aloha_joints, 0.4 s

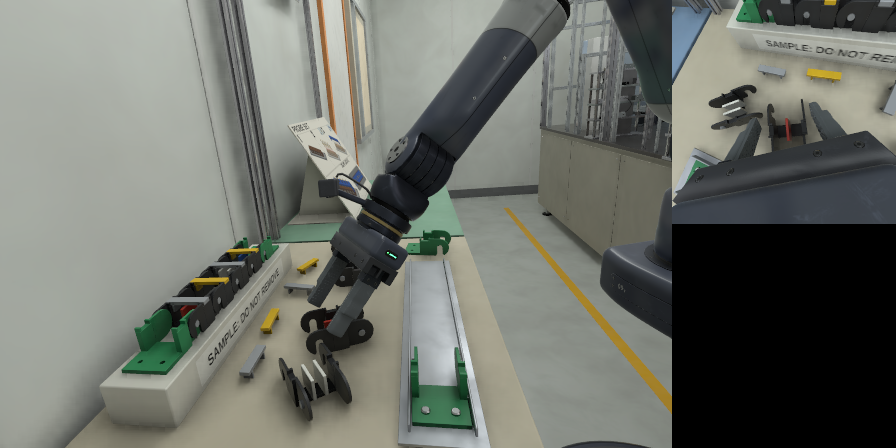R joints 5 43 96 82 12 83, 627 -2 926, 64 16 -75, 24 -97 0, 72. Torso joints 523. Base. Camera 641 441 1179, -8 -95 -30, -99 12 -11
[0.089, 0.744, 1.674, 1.438, 0.217, 1.451, 0.65, 0.523, 0.000, 0.000, 0.000]

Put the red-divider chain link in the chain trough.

[0.087, 0.793, 1.658, 1.582, 0.218, 1.300, 0.65, 0.523, 0.000, 0.000, 0.000]
